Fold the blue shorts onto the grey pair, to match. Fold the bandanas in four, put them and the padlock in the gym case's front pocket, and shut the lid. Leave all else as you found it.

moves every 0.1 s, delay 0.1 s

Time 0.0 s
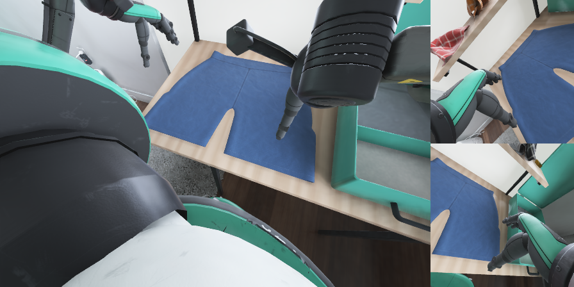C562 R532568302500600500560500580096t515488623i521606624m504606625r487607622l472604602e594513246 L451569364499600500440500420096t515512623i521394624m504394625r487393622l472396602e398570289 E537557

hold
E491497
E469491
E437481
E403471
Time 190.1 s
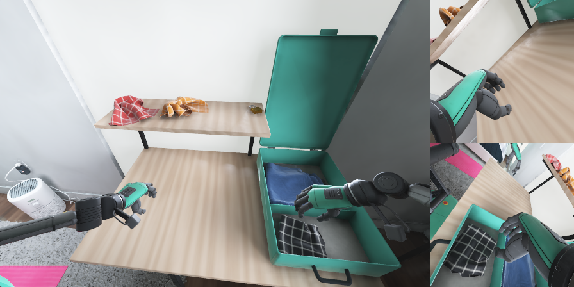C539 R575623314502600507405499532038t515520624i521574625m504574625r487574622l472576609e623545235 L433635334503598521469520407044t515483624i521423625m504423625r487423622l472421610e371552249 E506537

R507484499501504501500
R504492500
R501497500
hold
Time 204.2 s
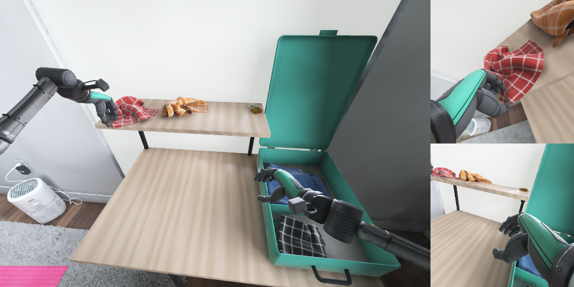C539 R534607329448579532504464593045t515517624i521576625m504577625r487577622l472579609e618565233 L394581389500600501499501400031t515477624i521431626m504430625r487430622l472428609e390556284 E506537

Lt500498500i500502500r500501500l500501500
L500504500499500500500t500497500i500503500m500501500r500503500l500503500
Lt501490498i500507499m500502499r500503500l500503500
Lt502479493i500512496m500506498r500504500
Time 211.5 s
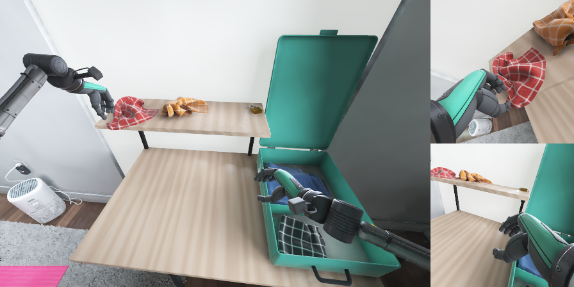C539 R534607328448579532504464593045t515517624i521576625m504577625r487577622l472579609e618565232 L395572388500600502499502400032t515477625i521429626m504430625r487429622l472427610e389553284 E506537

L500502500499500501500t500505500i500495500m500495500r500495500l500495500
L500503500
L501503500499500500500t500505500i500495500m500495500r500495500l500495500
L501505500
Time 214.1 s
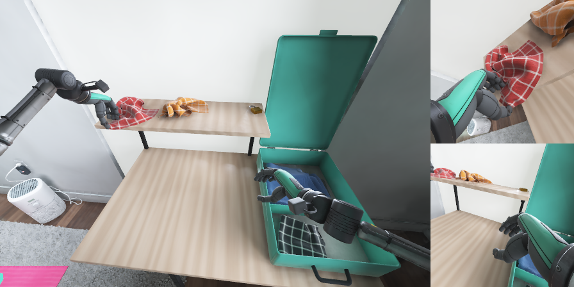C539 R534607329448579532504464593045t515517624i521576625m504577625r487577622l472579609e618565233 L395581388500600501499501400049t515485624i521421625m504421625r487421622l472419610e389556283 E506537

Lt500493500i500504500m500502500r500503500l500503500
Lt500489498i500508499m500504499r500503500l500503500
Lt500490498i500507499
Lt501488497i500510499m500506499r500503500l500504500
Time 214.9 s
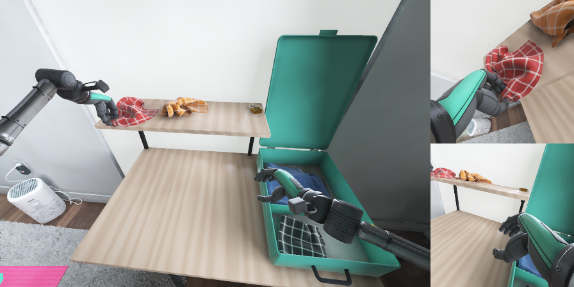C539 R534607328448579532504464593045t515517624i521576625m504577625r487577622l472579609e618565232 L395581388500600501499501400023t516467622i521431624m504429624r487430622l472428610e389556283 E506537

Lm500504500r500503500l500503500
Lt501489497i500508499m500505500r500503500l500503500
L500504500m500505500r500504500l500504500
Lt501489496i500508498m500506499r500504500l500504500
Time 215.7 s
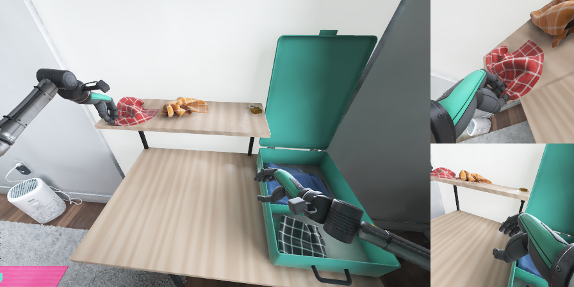C539 R534607329448579533504464593045t515517624i521576625m504577625r487577622l472579609e618565233 L395581389500600501499501400004t517457620i521439624m504437624r487439622l472437610e390556283 E506537

L500505501t501485494i499512497m501506499r500502500l500502500
L499505501t501485493i500513496m500506499
Lt501484493i500514496m500506498r500502500l500502500
L499505501m500507498r500502500l500502500
Li500514495r500502500
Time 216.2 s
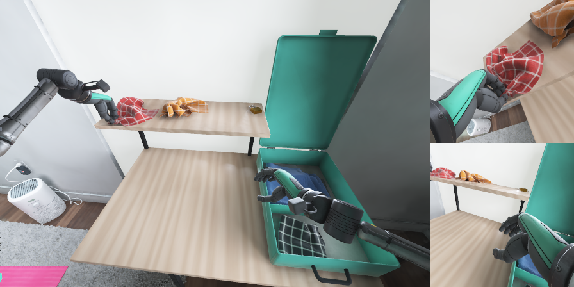C539 R534607329448579533504464593045t515517624i521576625m504577625r487577622l472579609e618565233 L395581389500600501499501400002t518456621i520440625m504440624r487442622l473440610e390556284 E506537

Lt500483492i500514495r500502500l500502500
Lt500482492
Li499515495m500506498
L500504501m500507498
Lr500501500l500501500
L499505500t501481491i500516494
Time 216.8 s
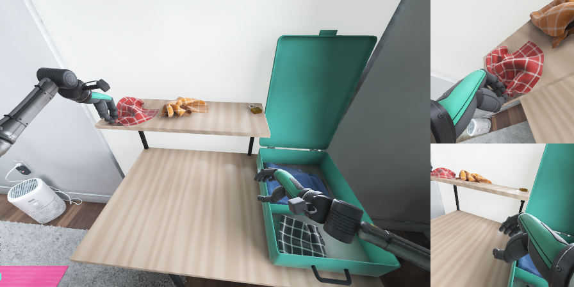C539 R534607329448579533504464593045t515517624i521576625m504577625r487577622l472579609e618565233 L395581389500600501499501400001t518456621i520440625m504441624r487444622l473442610e390556284 E506537

Lm501507497r500502500l500501500
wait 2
L499504500
L499502500
L499498499500500500500
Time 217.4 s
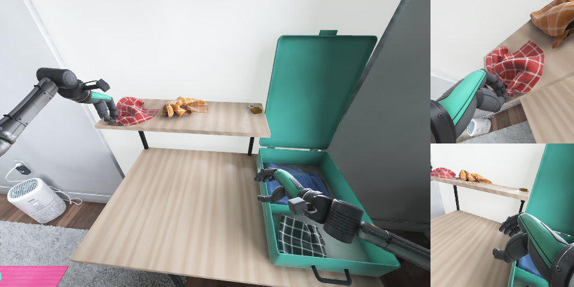C539 R534607329448579533504464593045t515517624i521576625m504577625r487577622l472579609e618565233 L395581389500600501499501400001t518456621i521440625m505441624r487446622l473443610e390556284 E506537

L499493498501499500500
L499485498502499499500t500481491l500501500
L499480497503500499500
L499477496503500500500i500516494m500506498
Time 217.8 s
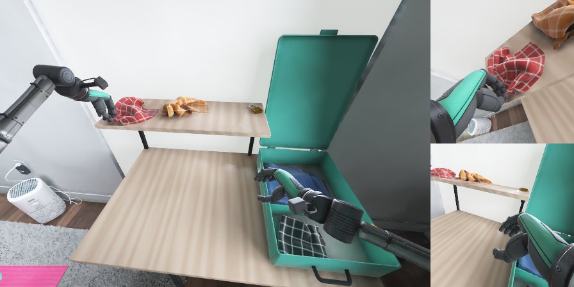C539 R534607328448579532504464593045t515517624i521576625m504577625r487577622l472579609e618565232 L395578388500600502500502400000t518456621i521440625m505442624r487446622l473443610e390555283 E506537

L498477494503500500500
L499478490
L500481485502501499500t500480491r500501500
L501483478501502500500m500507497l500501500
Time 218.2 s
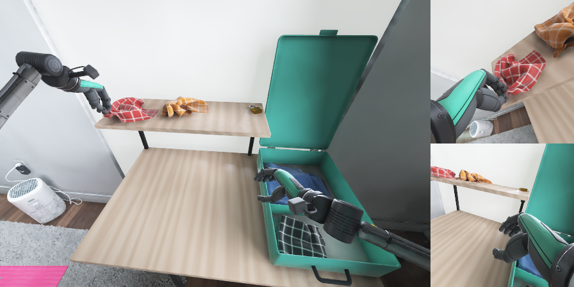C539 R534607328448579532504464593045t515517624i521576625m504577625r487577622l472579609e618565232 L394569386501600506500506400000t519456621i522440625m505442624r487446622l473444610e387553281 E506537

L501485472500503500500t500480490i498517494
L501487468500504500500
L501488466500504499500
L502489465500503499500t500480490i499518493m500507497r500501500
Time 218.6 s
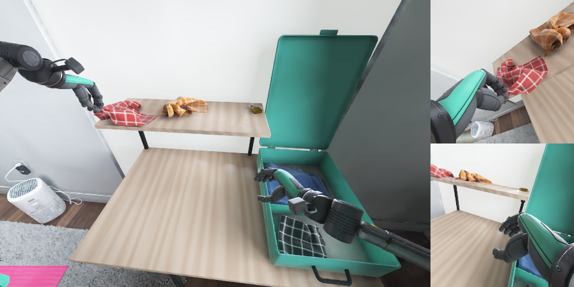C539 R534607328448579532504464593045t515517624i521576625m504577625r487577622l472579609e618565232 L394562375500600508496508400000t519455622i521440626m505443624r487447622l472445610e380551272 E506537

L503489466499503500500l500501500
L506491468499504500500
L511492472499504499500m500507497
L518494477499503499500
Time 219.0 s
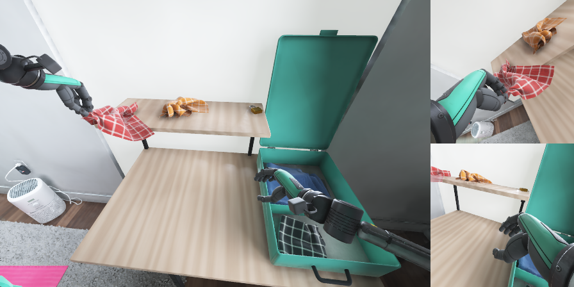C539 R534607328448579532504464593045t515517624i521576625m504577625r487577622l472579609e618565232 L396558362500600508491508401000t518455622i520440626m504443624r487448622l472446610e372543258 E506537

L524496482500503500500
L528498486500503500500
L531499489500503500500
L532499490500503499500
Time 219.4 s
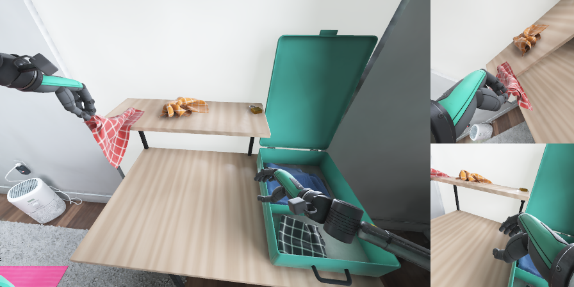C539 R534607328448579532504464593045t515517624i521576625m504577625r487577622l472579609e618565232 L405556354500600508486508401000t518455622i520440626m504443624r487448622l472446610e370533251 E506537

L532499490500503499500
L532499491e503517513
L532499492500502500500e505521517
L531499495500502500500
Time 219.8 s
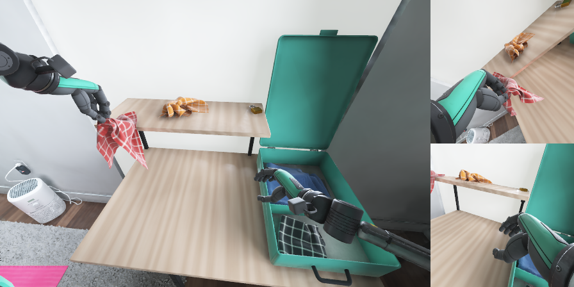C539 R534607328448579532504464593045t515517624i521576625m504577625r487577622l472579609e618565232 L419556349501600508483508402000t518455622i520440626m504443624r487448622l472446610e371538254 E506537

L529500497501502500500
L528500499
L527500500502500500500
L528500501502500500500
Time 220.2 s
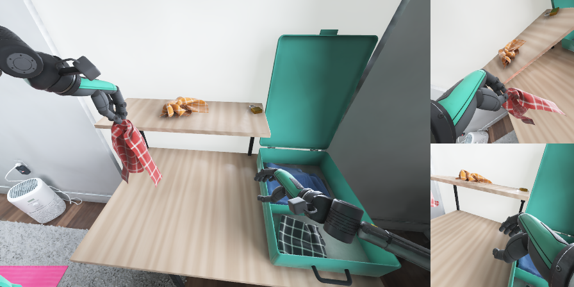C539 R534607328448579532504464593045t515517624i521576625m504577625r487577622l472579609e618565232 L431556348501600509481509402000t518455622i520440626m504443624r487448622l472446610e374546262 E506537

L528499501502501500500
L527499501502501500500
L526499502502500499500
L527499502502500499500
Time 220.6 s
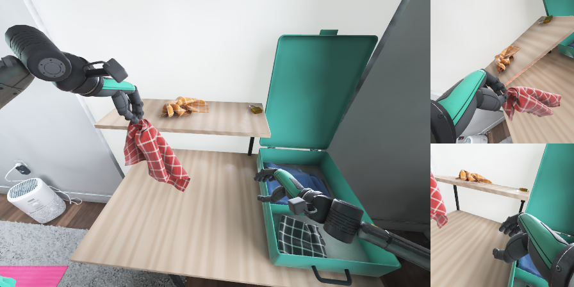C539 R534607328448579532504464593045t515517624i521576625m504577625r487577622l472579609e618565232 L442556348501599512480512403000t518455622i520440626m504443624r487448622l472446610e380552271 E506537

L527499501502500500500
L526500501502500500500
L524500501502500500500
L520500501502500500500
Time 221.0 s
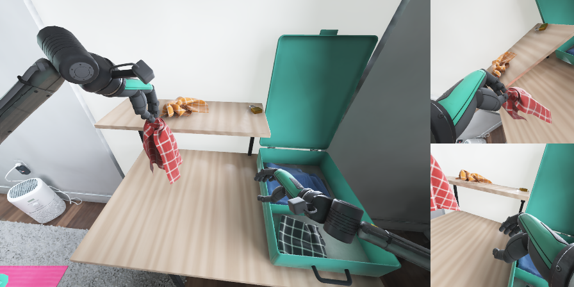C539 R534607328448579532504464593045t515517624i521576625m504577625r487577622l472579609e618565232 L453556349502599514481514403000t518455622i520440626m504443624r487448622l472446610e386556279 E506537

L515500500
L509499500
L504500500
L501500500
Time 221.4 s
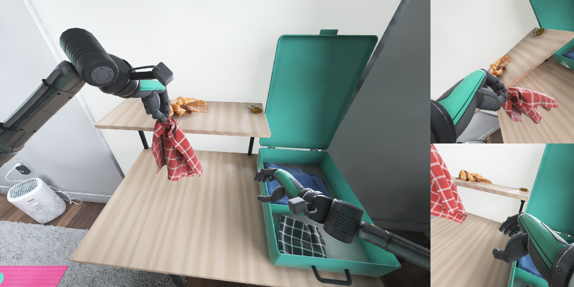C539 R534607328448579532504464593045t515517624i521576625m504577625r487577622l472579609e618565232 L460556350502599516481516403000t518455622i520440626m504443624r487448622l472446610e391557284 E506537

hold
hold
hold
hold
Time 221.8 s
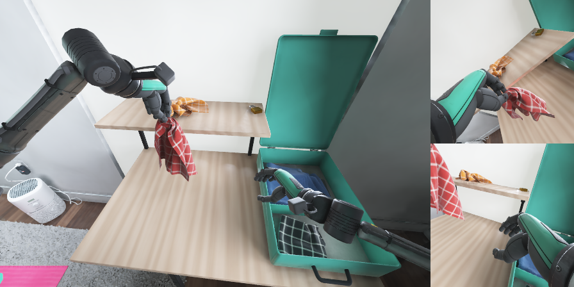C539 R534607328448579532504464593045t515517624i521576625m504577625r487577622l472579609e618565232 L460556350502599516481516403000t518455622i520440626m504443624r487448622l472446610e391557284 E506537

hold
hold
hold
hold
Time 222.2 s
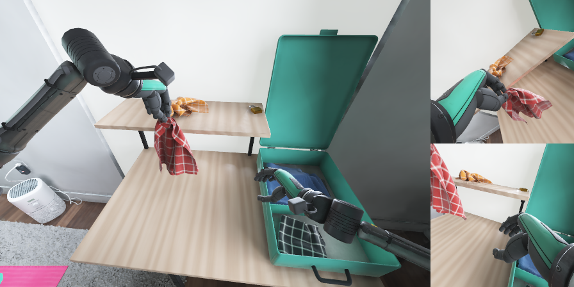C539 R534607328448579532504464593045t515517624i521576625m504577625r487577622l472579609e618565232 L460556350502599516481516403000t518455622i520440626m504443624r487448622l472446610e391557284 E506537

hold
hold
hold
hold
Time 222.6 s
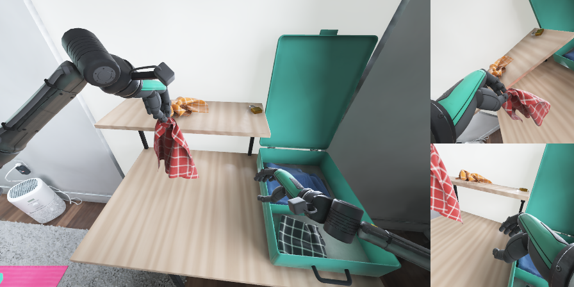C539 R534607328448579532504464593045t515517624i521576625m504577625r487577622l472579609e618565232 L460556350502599516481516403000t518455622i520440626m504443624r487448622l472446610e391557284 E506537

hold
hold
hold
hold
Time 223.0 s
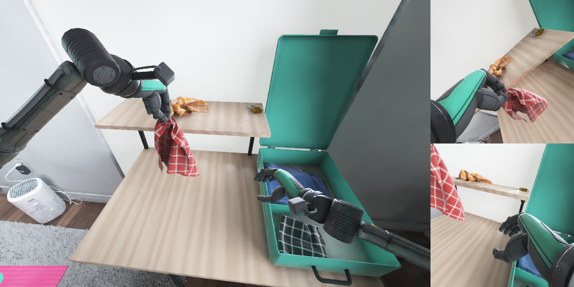C539 R534607328448579532504464593045t515517624i521576625m504577625r487577622l472579609e618565232 L460556350502599516481516403000t518455622i520440626m504443624r487448622l472446610e391557284 E506537

hold
hold
hold
hold
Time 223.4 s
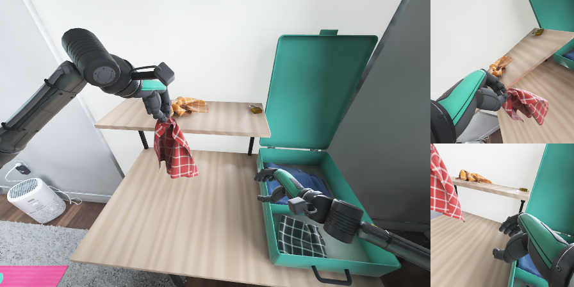C539 R534607328448579532504464593045t515517624i521576625m504577625r487577622l472579609e618565232 L460556350502599516481516403000t518455622i520440626m504443624r487448622l472446610e391557284 E506537

hold
hold
hold
hold
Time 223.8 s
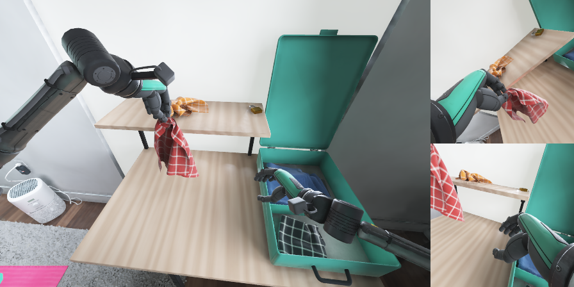C539 R534607328448579532504464593045t515517624i521576625m504577625r487577622l472579609e618565232 L460556350502599516481516403000t518455622i520440626m504443624r487448622l472446610e391557284 E506537

hold
hold
hold
hold
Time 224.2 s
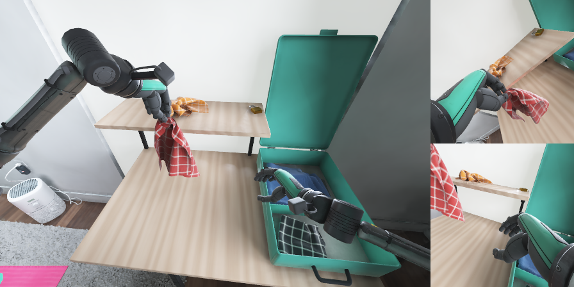C539 R534607328448579532504464593045t515517624i521576625m504577625r487577622l472579609e618565232 L460556350502599516481516403000t518455622i520440626m504443624r487448622l472446610e391557284 E506537

hold
hold
hold
hold
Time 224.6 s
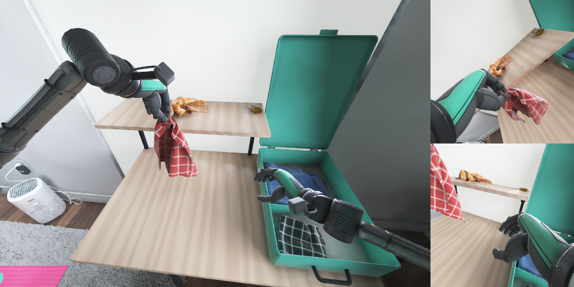C539 R534607328448579532504464593045t515517624i521576625m504577625r487577622l472579609e618565232 L460556350502599516481516403000t518455622i520440626m504443624r487448622l472446610e391557284 E506537

hold
hold
hold
hold
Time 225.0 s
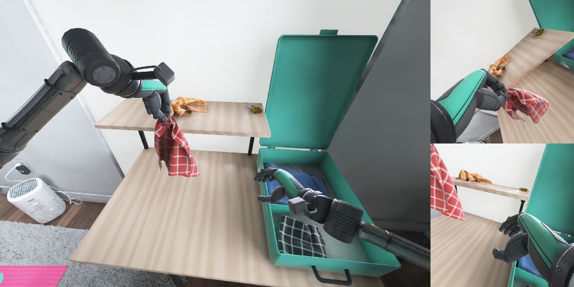C539 R534607328448579532504464593045t515517624i521576625m504577625r487577622l472579609e618565232 L460556350502599516481516403000t518455622i520440626m504443624r487448622l472446610e391557284 E506537

hold
hold
hold
hold
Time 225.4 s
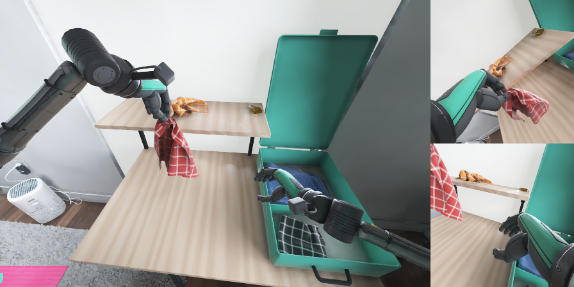C539 R534607328448579532504464593045t515517624i521576625m504577625r487577622l472579609e618565232 L460556350502599516481516403000t518455622i520440626m504443624r487448622l472446610e391557284 E506537

hold
hold
hold
hold
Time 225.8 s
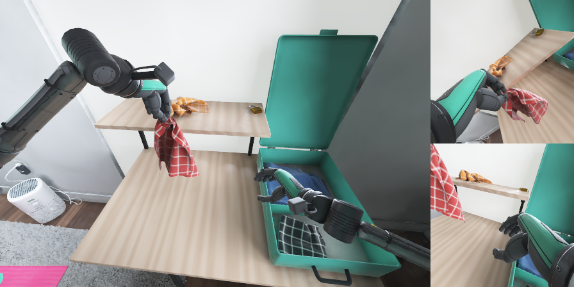C539 R534607328448579532504464593045t515517624i521576625m504577625r487577622l472579609e618565232 L460556350502599516481516403000t518455622i520440626m504443624r487448622l472446610e391557284 E506537

hold
hold
hold
hold
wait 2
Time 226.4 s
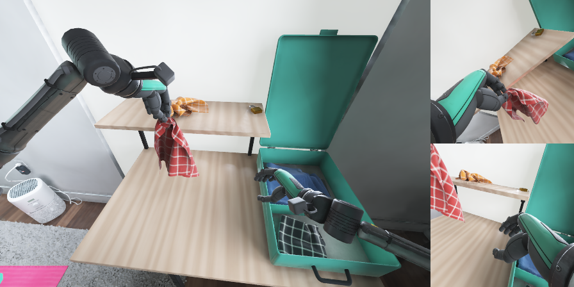C539 R534607328448579532504464593045t515517624i521576625m504577625r487577622l472579609e618565232 L460556350502599516481516403000t518455622i520440626m504443624r487448622l472446610e391557284 E506537

hold
hold
hold
hold
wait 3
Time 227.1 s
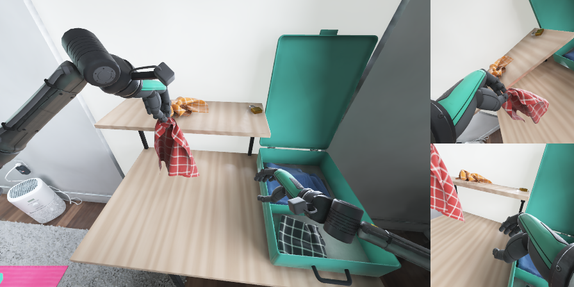C539 R534607328448579532504464593045t515517624i521576625m504577625r487577622l472579609e618565232 L460556350502599516481516403000t518455622i520440626m504443624r487448622l472446610e391557284 E506537

hold
hold
hold
hold
R498499501
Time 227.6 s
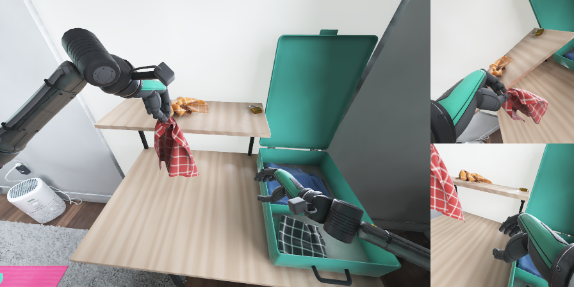C539 R534607328448579532504464593045t515517624i521576625m504577625r487577622l472579609e618565232 L460556350502599516481516403000t518455622i520440626m504443624r487448622l472446610e391557284 E506537

R496499502499499501500t500501500r500499500
R490498504496499503500i500499500m500499500
R483497507494498505500t500502500i500498500m500497500r500498500l501498500
R474495511491497506500t500504500m500499500
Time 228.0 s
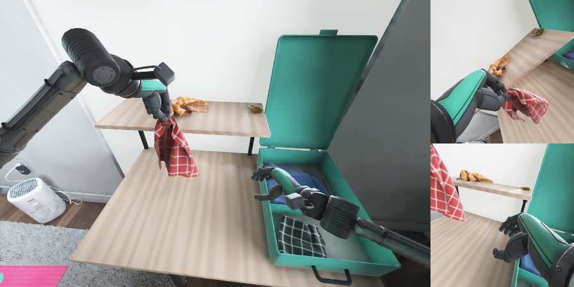C539 R531607330446579529504468595044t515518624i521576625m504577625r487576622l472579609e618566234 L460556350502599516481516403000t518455622i520440626m504443624r487448622l472446610e391557284 E506537

R468494514489496508500t500502500i500498500m500498500r500497500l500498500
R464494516488496509500t500503500i500498500l500498500
R463494516488496509500t501510498i499494499m500496499r500497500l500497500
R463494515488496509500t500499500i499500500m500499500
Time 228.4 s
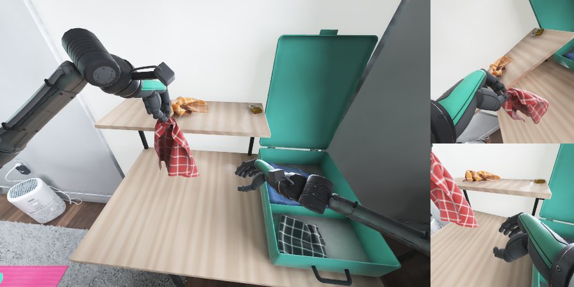C539 R517605335435575514502483599038t515521624i521573625m504574625r487573622l472576609e612569246 L460556350502599516481516403000t518455622i520440626m504443624r487448622l472446610e391557284 E506537

R464495514489496508500t500506499i500497500m500498500l500498500
R467497512491497507500t499498501i500500501
R470498509494498506500t500502500i500499500m500499500e481505522
R473499506496499505500t500508499i500495499m500497500e483506516
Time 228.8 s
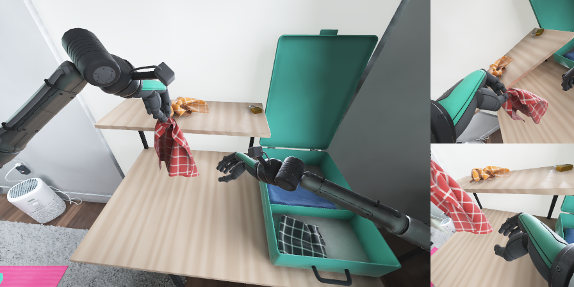C539 R502603340426568500498498600031t515525624i521571626m504572625r487572622l473573609e604572260 L460556350502599516481516403000t518455622i520440626m504443624r487448622l472446610e391557284 E506537

R475500504498500504500t500498500i501500500m500499500e483508511
R477501502500500503500i500501500e484510508
R479502501500500503500
R482502501500500502500i500501500
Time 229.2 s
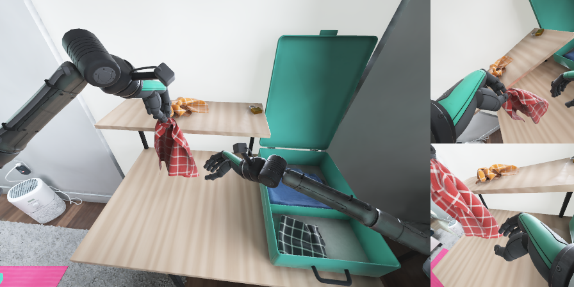C539 R492603342423564497497500600031t515524624i521570625m504571625r487572622l473573609e597575265 L460556350502599516481516403000t518455622i520440626m504443624r487448622l472446610e391557284 E506537

R486500502500501502500
R492500501
R497500500
R499500500
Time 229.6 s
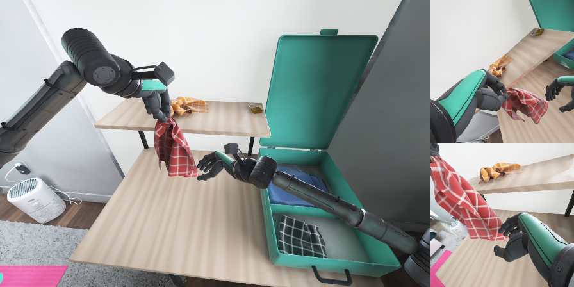C539 R487604342421562498497500600032t515523624i521570625m504571625r487572622l473573609e592578267 L460556350502599516481516403000t518455622i520440626m504443624r487448622l472446610e391557284 E506537

hold
hold
R499500500
R498500500
R496500500
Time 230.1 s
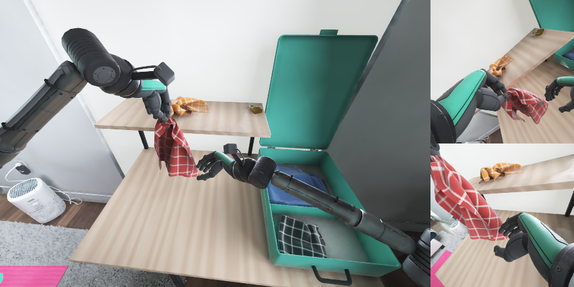C539 R486604343421562498497500600032t515523624i521570625m504571625r487572622l473573609e592579267 L460556350502599516481516403000t518455622i520440626m504443624r487448622l472446610e391557284 E506537

R494500501
R490500502
R487499503t500499500r500499500l500499500
R486499503500499500500t500503500i500498500m500499500
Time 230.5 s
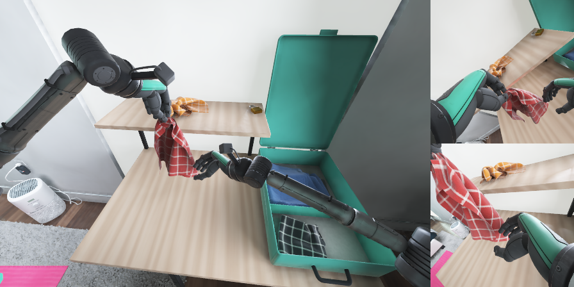C539 R483604343421562498497500600032t515523624i521570625m504571625r487572622l473573609e589579268 L460556350502599516481516403000t518455622i520440626m504443624r487448622l472446610e391557284 E506537

R487500502t500501500i500499500
R487500501501499500500t500503500i500499500r500495500l500495500
R487500501501499500500t500500501r500499500l500499500
R488500500500498500500t500503500i500498500r500495500l500495500
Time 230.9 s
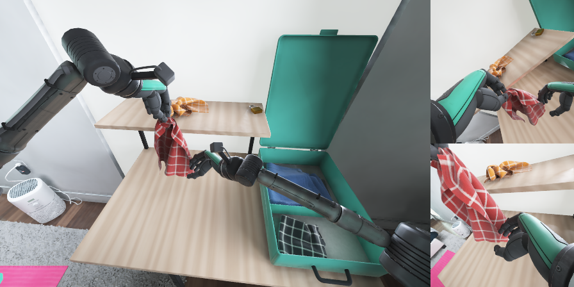C539 R477604344421562497496500600029t515525624i521569625m504570625r487568622l472570609e585581271 L460556350502599516481516403000t518455622i520440626m504443624r487448622l472446610e391557284 E506537

R489500500t500501500m500498500r500500499l500500499
R492500500500499500500t500504499m500499500r500496500l500496500
R493500499500499500500t500509498i500496499m500497499r500497500
R496500499500499500500t500502500i500497500m500496500r500499500l500499500
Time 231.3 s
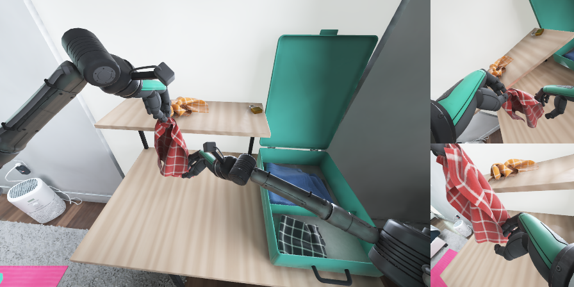C539 R473604344421562495494500600025t515528624i521567625m504569625r487566622l472567609e581581272 L460556350502599516481516403000t518455622i520440626m504443624r487448622l472446610e391557284 E506537

R498500499500499500500t500504500m500499500r500498500l500498500
R499500499500499500500t500497502i500501501m500500501r500498500l500498500
R499500499500499500500t500501501i500496501m500496501r500495500l500495500
R499500499500499500500t500503500i500495500m500496500
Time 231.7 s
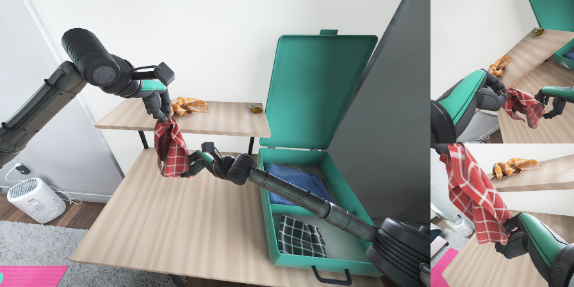C539 R472604344421562494492500600020t515531624i521565625m504567625r487563622l472565609e581581273 L460556350502599516481516403000t518455622i520440626m504443624r487448622l472446610e391557284 E506537

R500499499500499500500t500505500i500493500m500495500r500495500l500495500
R500499499500499500500t500505500i500494500m500494500
R500500499500499500500t500504500i500494500r500495500l500495500
Rt500505500i500493500m500494500r500494500l500495500
